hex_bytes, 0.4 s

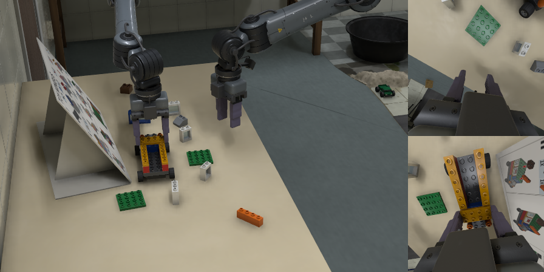R -160 858 1489, 0 100 -1, -99 0 -14, 63. L 44 839 1550, 0 100 0, -59 0 80, 45. Base. Camera 925, -1 50 87, 100 3 0

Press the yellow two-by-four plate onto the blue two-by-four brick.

7F67FC82680080080075F800800800800800800846800800800
